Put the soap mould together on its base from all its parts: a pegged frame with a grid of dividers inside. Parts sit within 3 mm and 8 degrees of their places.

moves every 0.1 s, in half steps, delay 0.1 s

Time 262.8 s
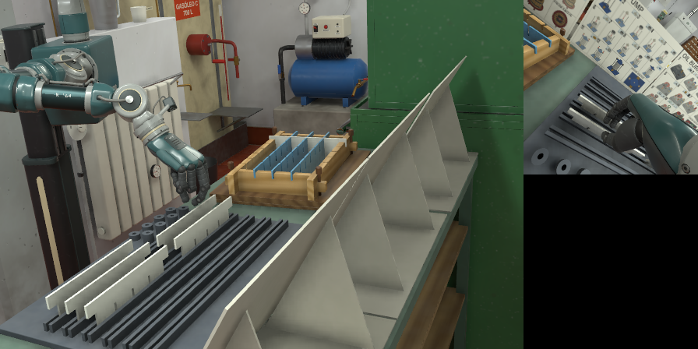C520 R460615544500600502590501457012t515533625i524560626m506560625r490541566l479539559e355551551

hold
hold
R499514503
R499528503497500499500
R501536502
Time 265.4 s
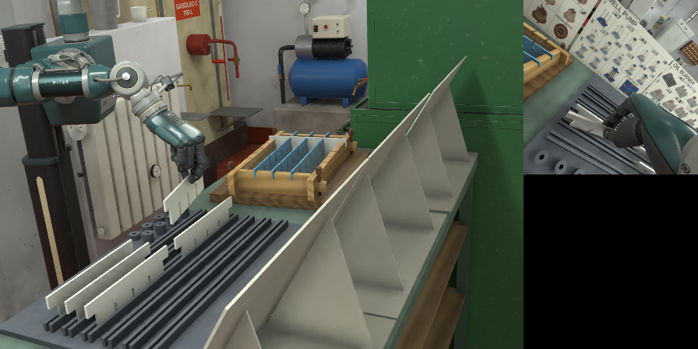C520 R461602547501600501592499460000t514538625i523551626m507554625r491541559l479540554e355553551

R548478584500460500500t504517494i500497498r499501498l500501498
R548492585499460498500
R548498585499460498500
R548500585499460498500
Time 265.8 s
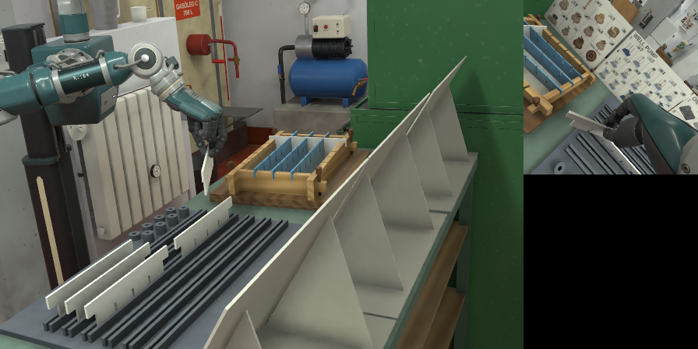C520 R471596563501600501599499486000t514538625i523551626m506554625r490542556l478541551e365560549

R548498585501460497500
R548498585501458497500
R548498585501458497500
R548500585499460498500
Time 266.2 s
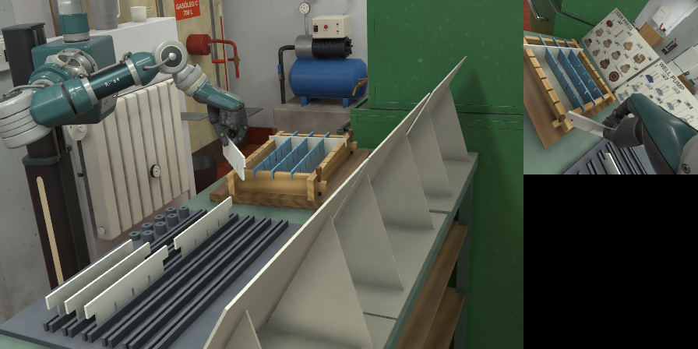C520 R479596578502600502599498511000t514538625i524551626m506554625r490542556l478541551e380569548

R546498586499460498500
R546500584500460500500t505518494i499497498m499493496r500501500e583528524
R546498584502460499500e582522528
R546498586501460497500
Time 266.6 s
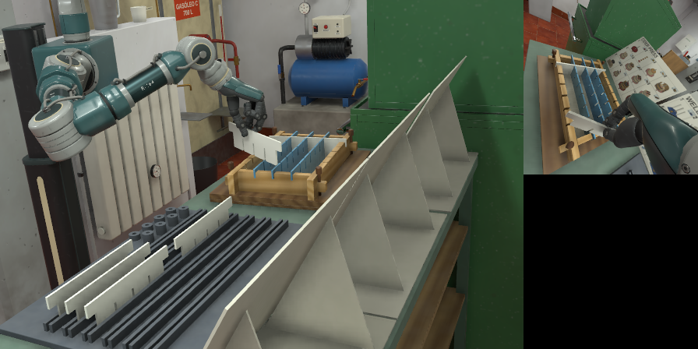C520 R491596597503600503591497542000t514538625i524551626m506554625r490542556l478541551e398577552

R546498586499460498500
R546500586499460498500
R548498585501460497500
R548498585501460497500
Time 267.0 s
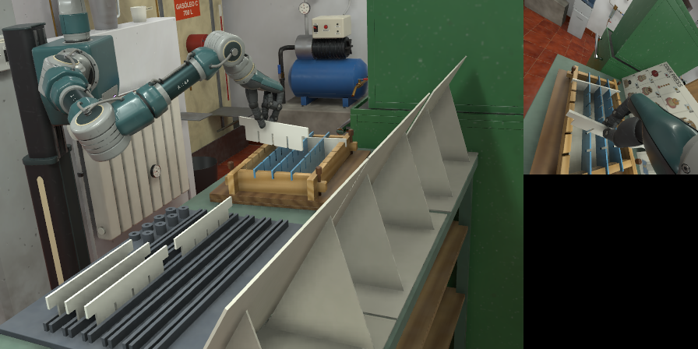C520 R501596614502600504575496566000t514539625i523551626m506554625r490543556l478541551e416581561

R546498584499460498500
R544504585499460498500
R543508583499460498500
R536518568501468497500
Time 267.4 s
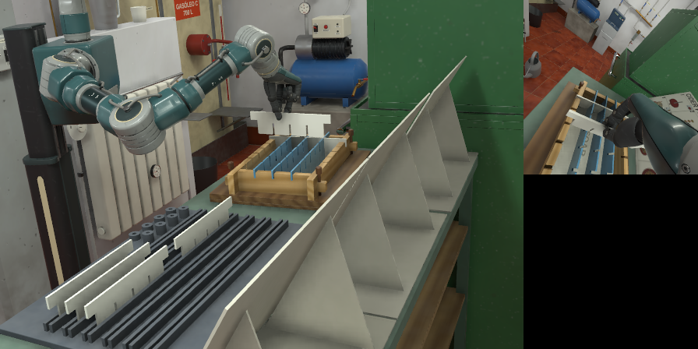C520 R510596631502600504553495585000t514539625i523551626m506554625r490543556l478541551e432582573

R526524550501476497500
R512518525499488498500
hold
hold
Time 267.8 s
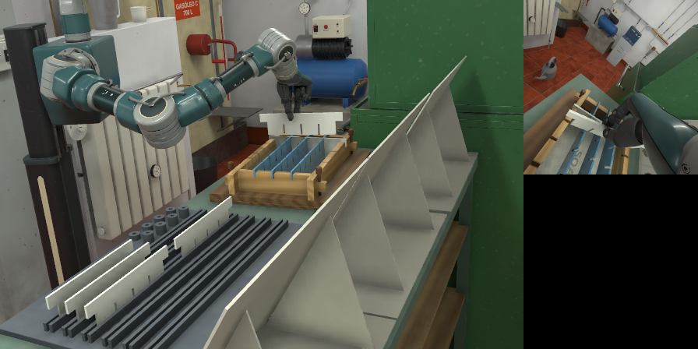C520 R517600642503600505537494593000t514539625i524551626m506554625r490543556l478541551e441583583

hold
R499506503500510500500
R501512504499518503500
R499516504497522503500
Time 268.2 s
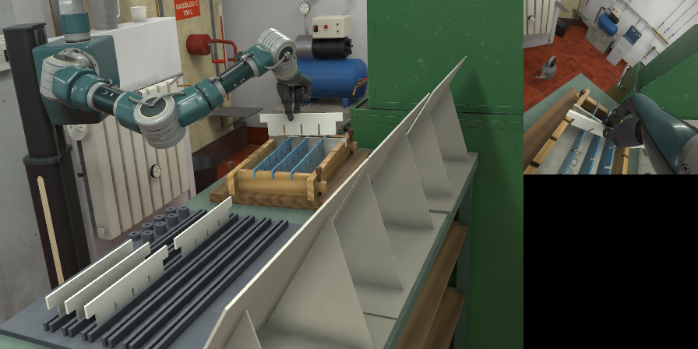C520 R517600642503600505539494592000t514539625i524551626m506554625r490543556l478541551e440583583

R499514504499520503500e493500492
R499508503498512501500
hold
hold
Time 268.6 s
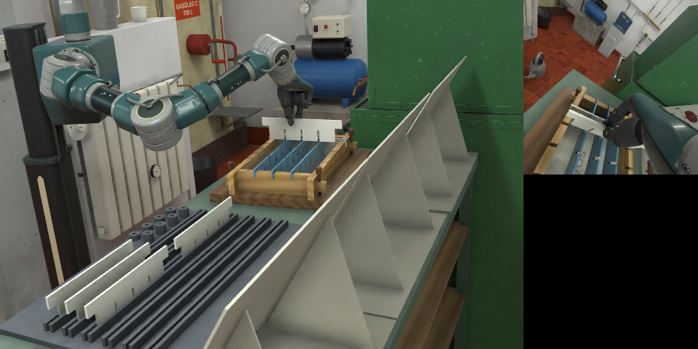C520 R517603642501600503551496586000t514539625i524551626m506554625r490543556l478541551e439584581

R497500503500500500500
hold
R497498503
R497498505
R497502505
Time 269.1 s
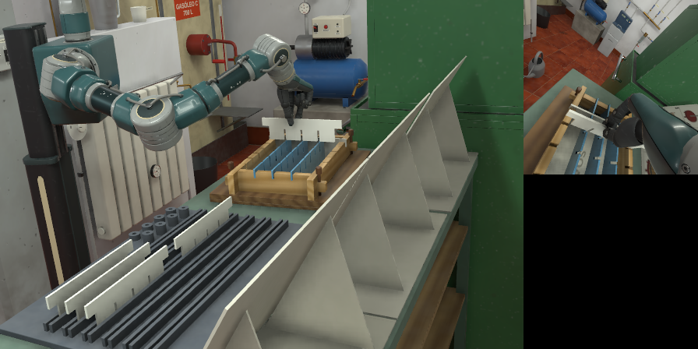C520 R517603642501600503551497586000t514539625i524551626m506554625r490543556l478541551e439584581

R499508503
R499512503
R499512503
R497510503t506518493i499497498
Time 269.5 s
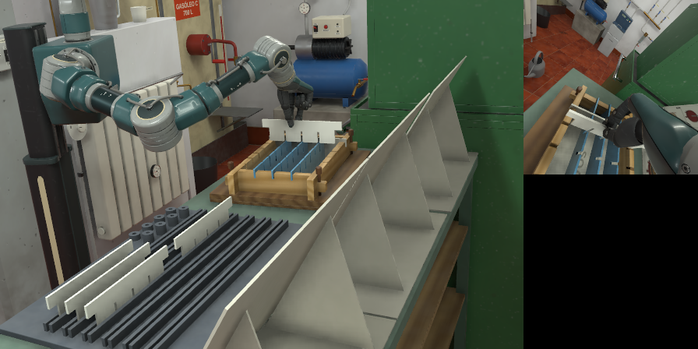C520 R517605642501600503551497586000t514539625i524551626m506554625r490543556l478541551e439584581

R497510503
R499512503
R499512503
R498510501
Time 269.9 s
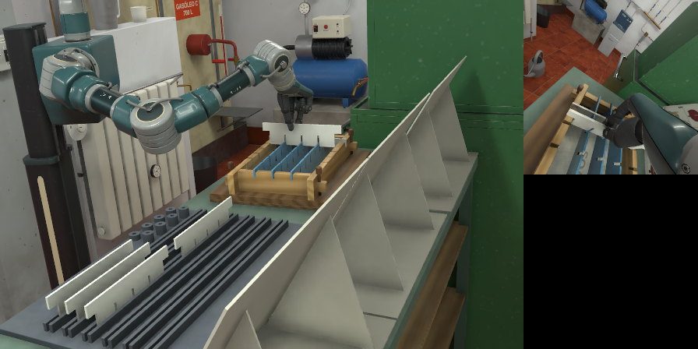C520 R517607642502600503551496586000t515539625i523551626m506554625r490543556l478541551e438586581

R498510501
R499510503
R499510503
R497510503
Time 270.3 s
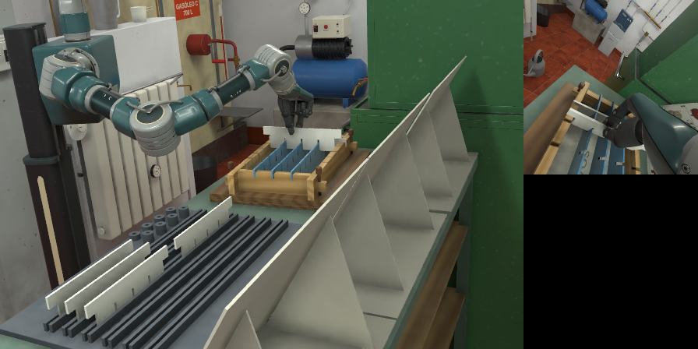C520 R517610642501600503551497586000t515539625i523552626m506554625r490543556l478541551e438587581

R497512503
R499512503
R499512503
R499498503
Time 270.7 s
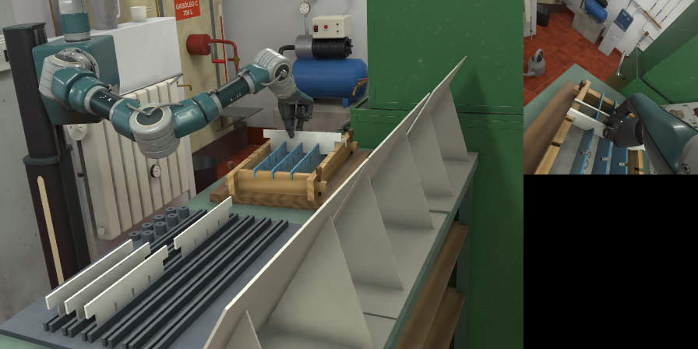C520 R517612642502600503551496586000t515539625i523552626m506554625r490543556l478541551e438588581

hold
hold
hold
hold
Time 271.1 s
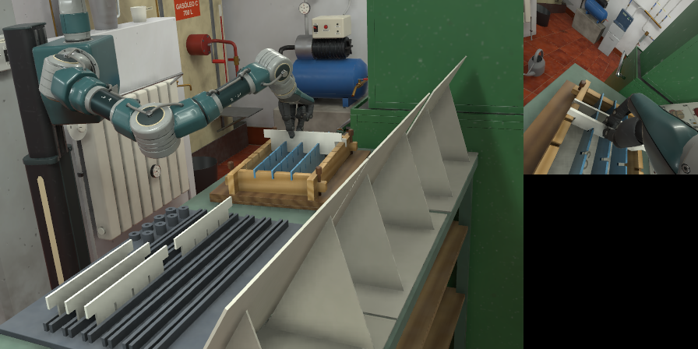C520 R517612642501600503551496586000t515539625i523552626m506554624r490543556l478541551e438588582

R496500501
R496500501500498500500
R496498499502494499500
R497500499503490501500
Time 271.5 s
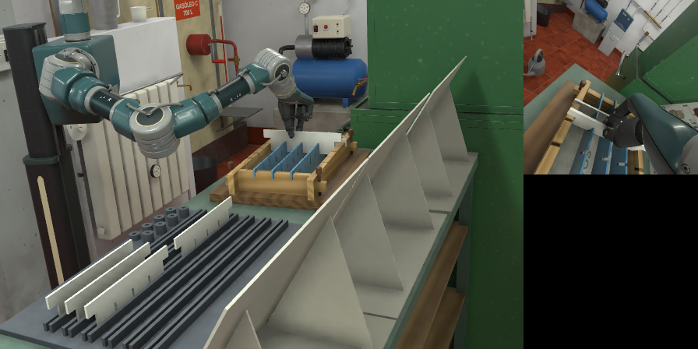C520 R517612642501600503550496586000t515539625i523552626m506554624r490543556l478541551e438588581

R497502499
R498506501
R497510503
R497512503
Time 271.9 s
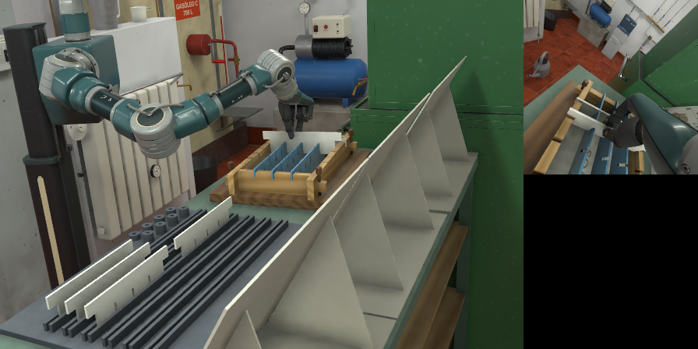C520 R517613642501600505547496588000t515539625i523552626m506554624r490543556l478541551e438588582

R498512501t504518494i499496498m500495498
R499500503
R501498502
R501500502
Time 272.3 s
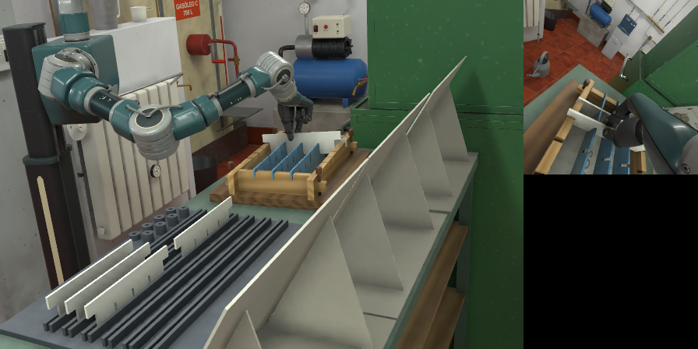C520 R516613642501600505547495588000t515539625i523552626m506554624r490543556l478541551e437589582

hold
hold
hold
R500500500
R500494500503498503500
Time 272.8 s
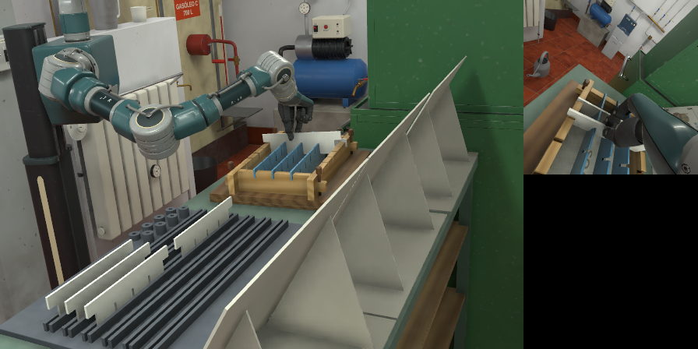C520 R516613642501600505547496588000t515539625i524552626m506554624r490543556l478541551e438589582

R502488499504498507500
R504484499505498509500
R503484501505498509500
hold
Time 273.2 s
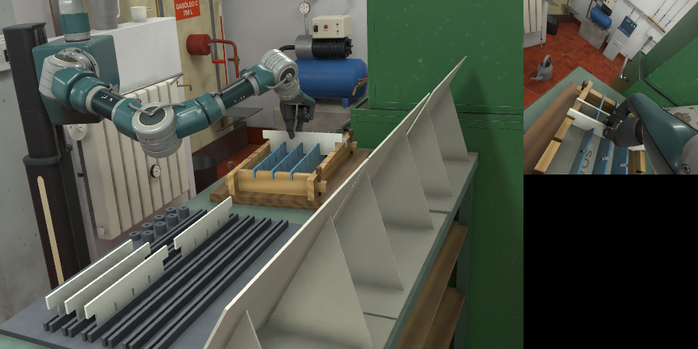C520 R517612641497600507546495589000t515539625i523552626m507554625r490543556l478541551e439588583

R497494503
hold
hold
hold
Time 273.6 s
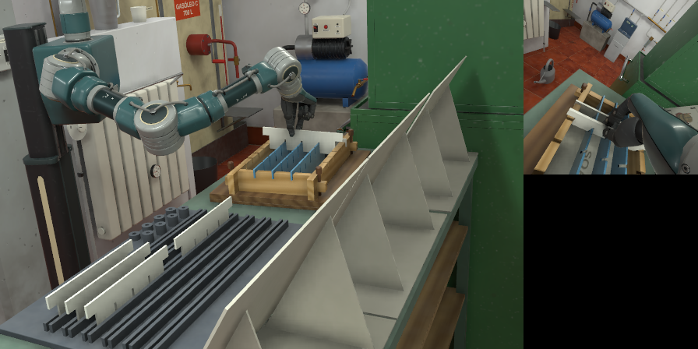C520 R517611641494600508545495589000t515539625i524552626m507554625r490543556l478541551e440587584

R497498503499502496500
R497498503498502492500
R497502503498502492500
R497506503
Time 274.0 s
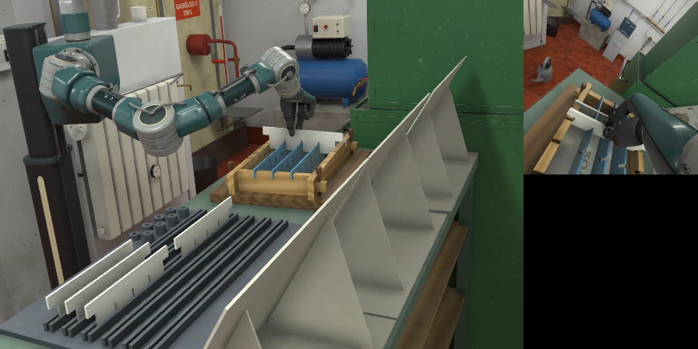C520 R517610641498600507546495589000t515539625i524552626m507554625r490543556l478541551e439587583

R499510503
R499512503
R499512503
R499510503
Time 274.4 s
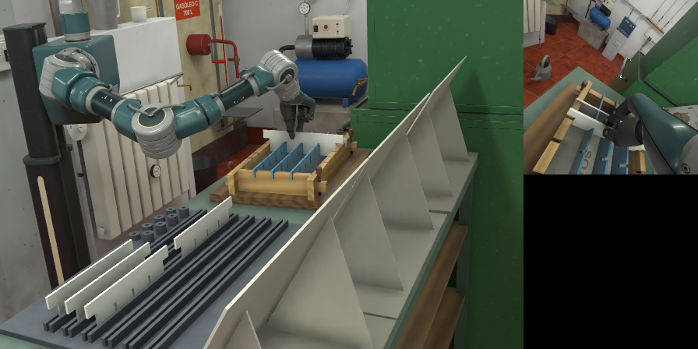C520 R517613642498600507546494588000t515539625i523552626m507554625r490543556l478541551e438589583

R499508503
R497510503i499496498m499493497
R497510503
R496510501
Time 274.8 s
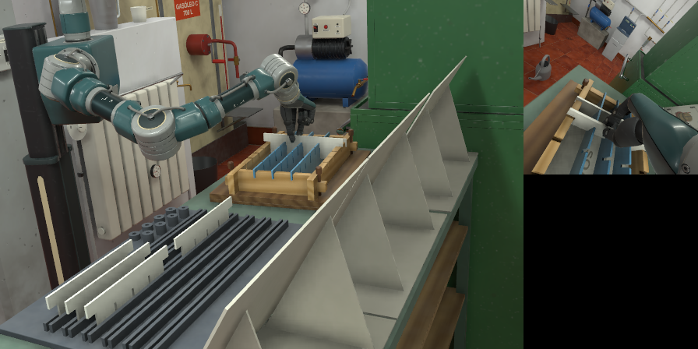C520 R517615642499600507546494588000t515539625i523552626m506554625r490543556l478541551e438590583

R498510501
R499510503
R499508503
R497508503
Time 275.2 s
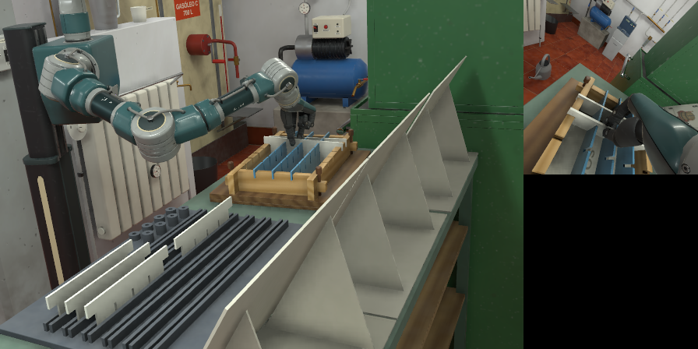C520 R517617642498600507546494588000t515539625i523552626m506554625r490543556l478541551e438591583

R499510503
R499510503
hold
R499498503
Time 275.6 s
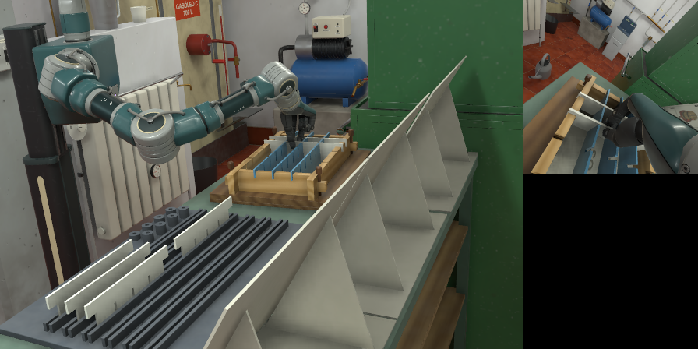C520 R517619642499600507546494588000t515539625i523552626m506554625r490543556l478541551e437592583

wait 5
R498500501t503516494i501501500m500495497
Rt501507498i500499500m500498499
Rt500499500i500501500m499500500
Rm500501500
Rt500498500i499501500m500501500
Rt500498500i500504501m500502500
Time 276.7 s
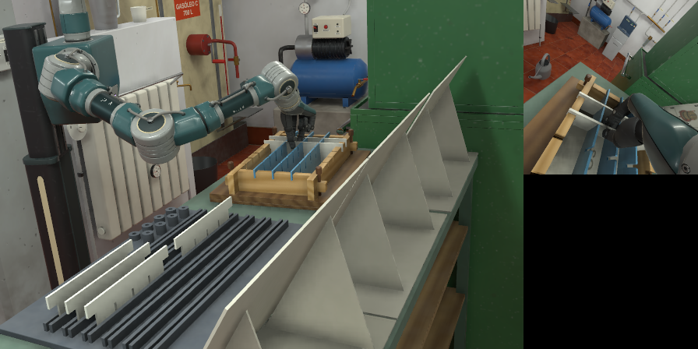C520 R517619642499600507546494588002t515537625i524552626m506555625r490543556l478541551e437592583

Rt500497500i500506501m500504500
Rt500495499i501512500m500506500r500500503l500500503
R497498503t500497499i501513500m500504500r500499504l500499503
Rt500499499i500506498m500501500r500498507l501498506
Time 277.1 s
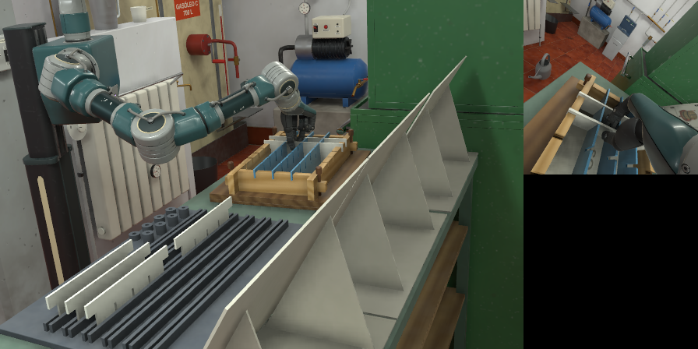C520 R517619642499600507546494588011t515533625i523558627m506560625r490542558l478541552e437592583

Ri500500499r500499504
Rr500500504l500500503
Rr500500502l500500502
R498480501r500500502l500500502
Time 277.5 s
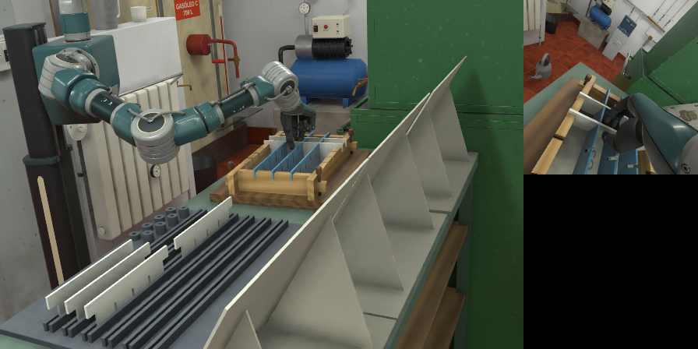C520 R517619642499600507546494588013t515533624i523561626m506560625r490541563l478540557e437592583

R498454501498502501500r500500502
R487436479498510501500r500500502
R472438450498524501500r500499501
R459456423500534500500
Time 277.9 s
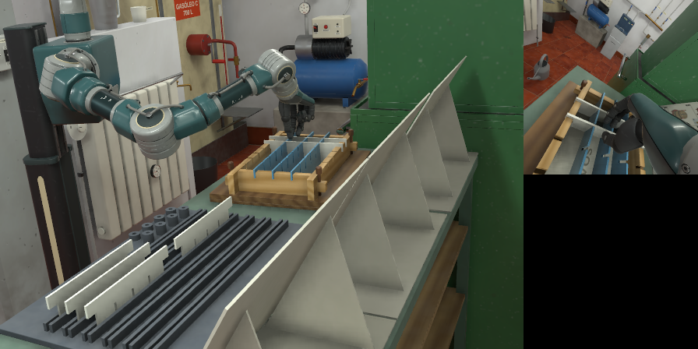C520 R516610639498600506550495586013t515533624i523561626m506560625r490541566l478539559e438589582

R456476413498538501500
R456492413499538503500
R456498415499538503500
R456500413498540501500
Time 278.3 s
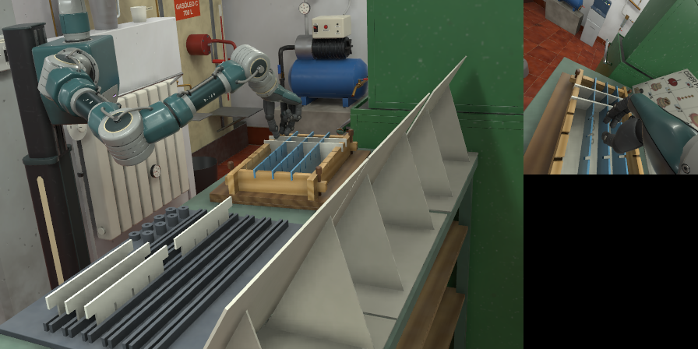C520 R507606621499600506571496570013t515533624i523561626m506560625r490540566l479539559e425587568

R454498414498540501500e418480446
R453498412498538501500
R454498414499538503500
R456498413499540503500
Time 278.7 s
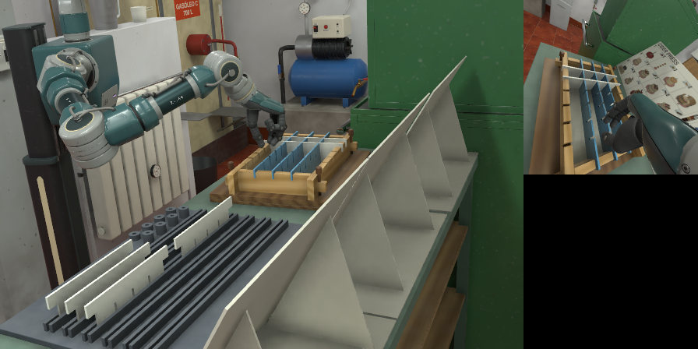C520 R498606602500600506588497548013t515533624i523561626m506560625r490540566l479540559e408583557

R456498413496540501500
R456498413496538501500
R454498414498538501500
R456498413498538501500
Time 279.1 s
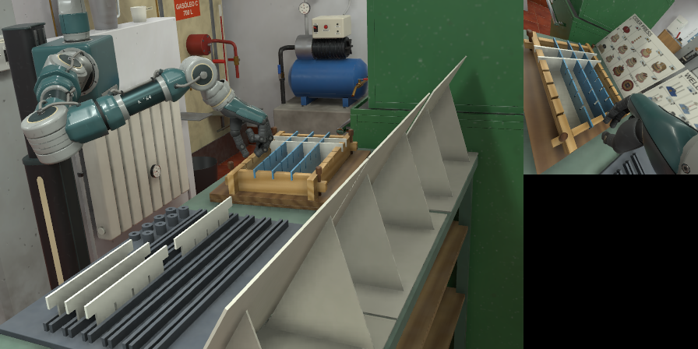C520 R490606584500600504598499522013t515533624i523561626m506560625r490540566l479540559e392577551

R456498413498540501500
R456498413499540503500
R454498414498538501500
R454500414498538501500
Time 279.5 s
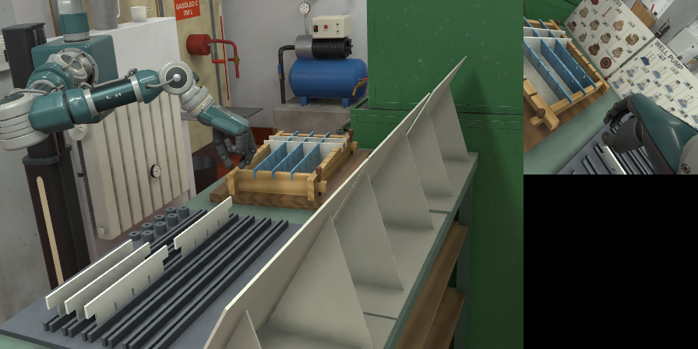C520 R481606566500600504600500494013t515533624i523561626m506560625r490540566l479540559e378569548

R454500414496540501500
R456508413497540503500
R456520415498538501500
R466534433498530501500
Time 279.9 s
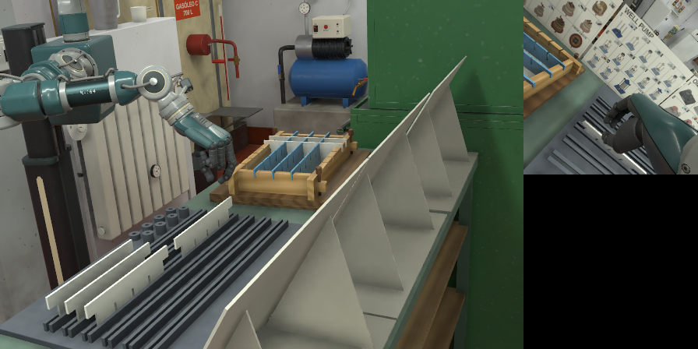C520 R472607548500600502594501467013t515533624i523561626m506560625r490540566l479540559e367560548

R477544461498518501500
R491538486
hold
R499502503
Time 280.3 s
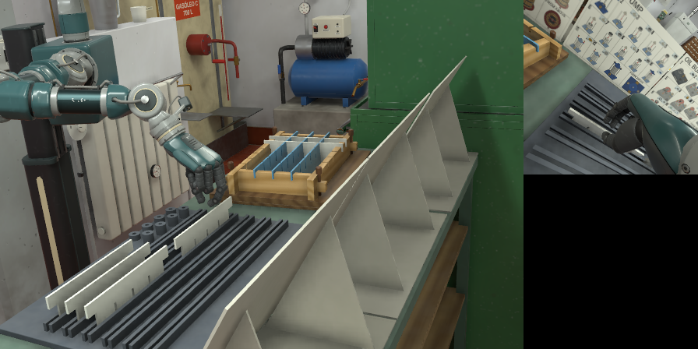C520 R468615540500600502590501456013t515533624i523561626m506560625r490540566l479540559e363556549

hold
hold
hold
Re499512498
hold
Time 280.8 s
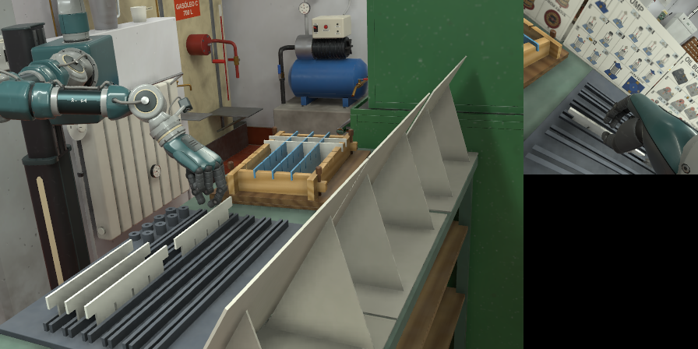C520 R468615540500600502590501457013t515533624i523561626m506560625r490540566l479540559e363556549

hold
hold
hold
R501514502
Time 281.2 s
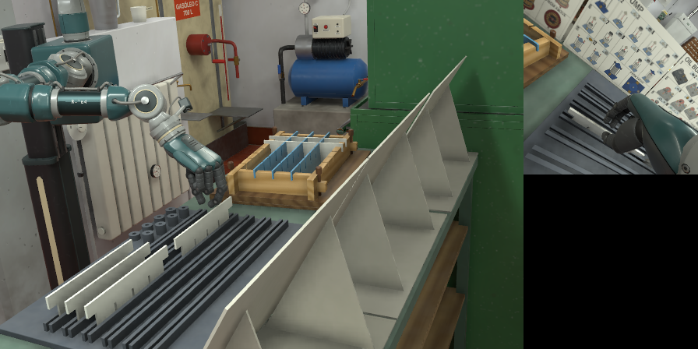C520 R469615540500600502590501457013t515533624i523561626m506560625r490540566l479540559e363558549

R503528501501500497500
R503536501
R501532502
R499520504
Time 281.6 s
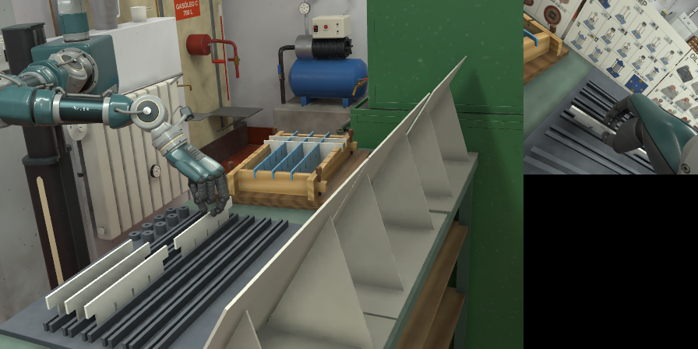C520 R469621540501600502590500457013t515533624i523561626m506560625r490540566l479540559e364558549

hold
hold
Rt500502500i500496499m500498500
Rt500504500i500494499m500496500
Rt500504500i500494500m500496500
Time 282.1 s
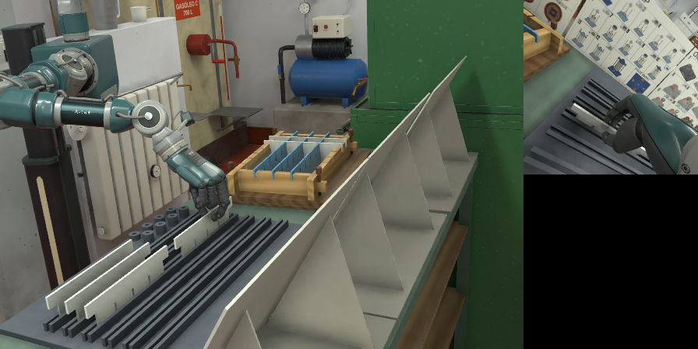C520 R469623540501600502590500457012t515533624i524560626m506560625r490540566l479540559e364559549

Rt500504500i500496500m500496500
Rt500504500i500496500m500496500
Rt500504500i500495500m500495500
Rt500501500i500499500m501500500
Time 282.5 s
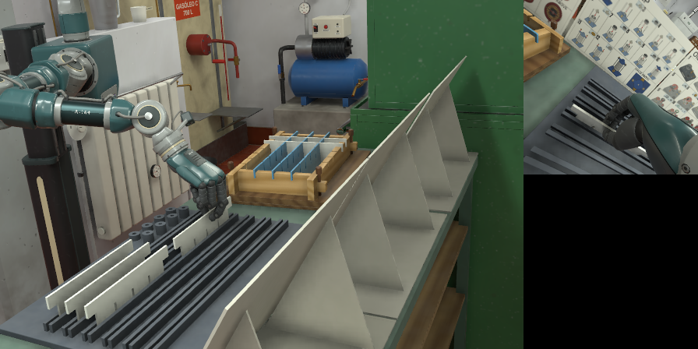C520 R469623540501600502590500457002t515537624i524554626m506555625r490540566l479540559e364559549

Rt501506498i499498499m500499499r500500499
Rt502512495i498496497m500497497r500500497l500500498
Rt502515495i498493497m499494497l501500497
Rt501513495r500500497
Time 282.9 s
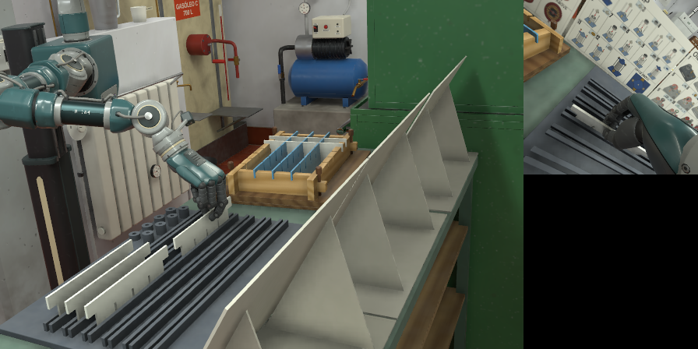C520 R469623540501600502590500457000t515539624i524554626m506554625r490540565l478540559e364559549

Ri499492497m499493497r500500497l501501498
Rl500500498
Rr500500497l500500498
Rm500494497l500500498
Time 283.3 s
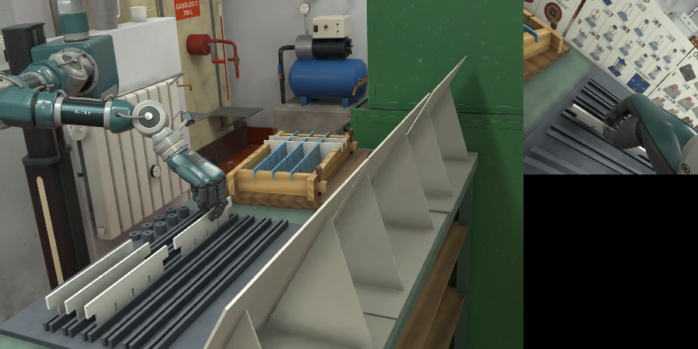C520 R469623540501600502590500457000t515539624i524553625m506554625r490540561l479540555e364559549

R497494503r500501497l500501498
R497470503
R499440503r500501498l500501498
R499408504
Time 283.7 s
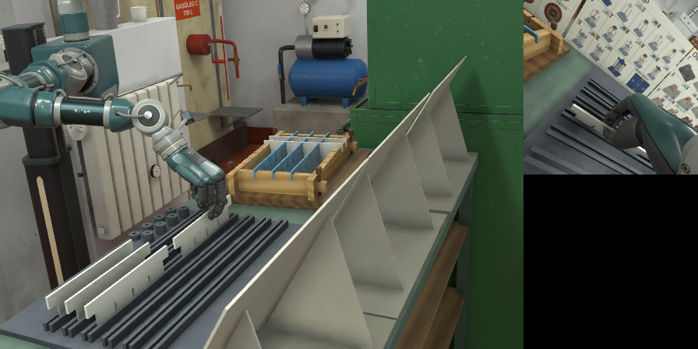C520 R469621540501600502590500457000t515539624i524553625m506553625r490541558l479541553e364558549

R501394510500496500500e497506499
R510402532500486500500r499501499l500501499
R524424557500472500500
R534456575500464500500
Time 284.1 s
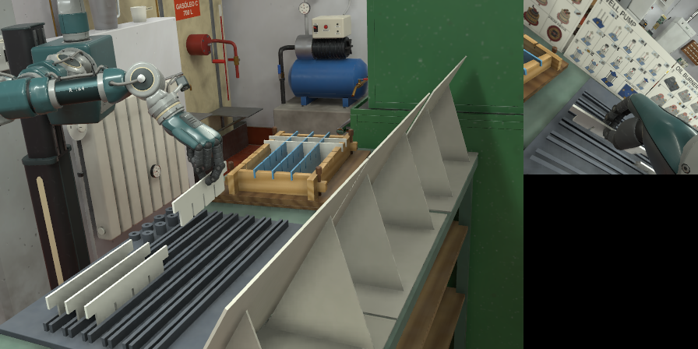C520 R470604541501600502591500458000t515539624i524553625m506554625r490541557l478541552e364559549

R537480578502460499500r500502499
R536492581502460499500
R536496581499458498500
R536498581499458498500
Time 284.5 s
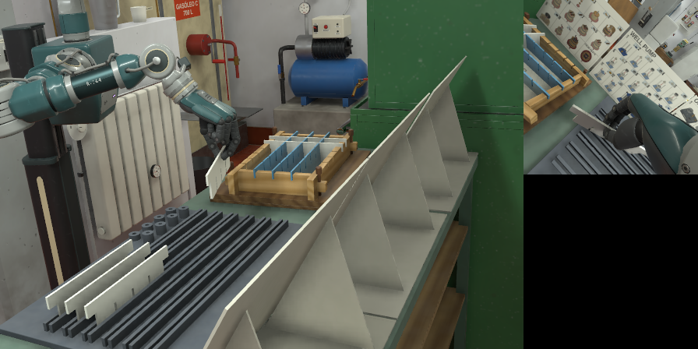C520 R477596555501600503598499482000t515539624i524553625m506554625r490543556l478542551e372564548

R536500581501460497500
R536500581502460499500
R536498581499460498500
R536498579499460498500
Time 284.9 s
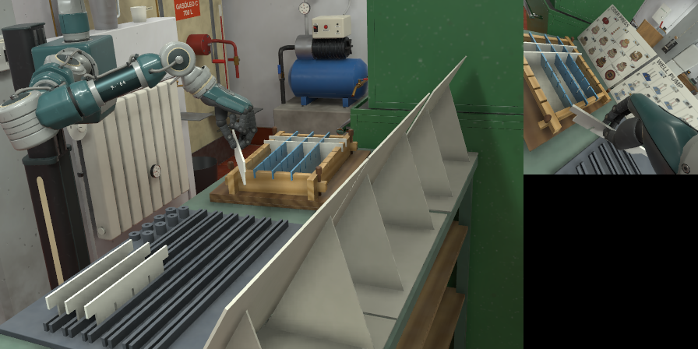C520 R485596573502600503599498515000t515539624i524553625m506554625r490543556l478542551e384570549

R536498579501460497500
R536498581502460499500e567520519
R536498581501460497500
R536498581499460498500
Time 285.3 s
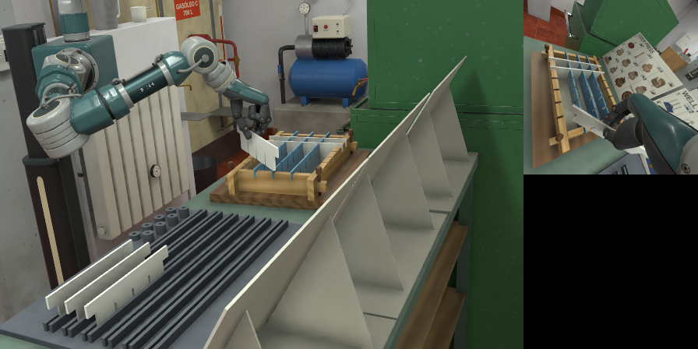C520 R493596589502600504591497542000t515539624i524553625m506554625r490543556l478542551e397575552

R534500581499460498500
R536498581501460497500
R534500581501460497500
R536498579499458498500t502513495
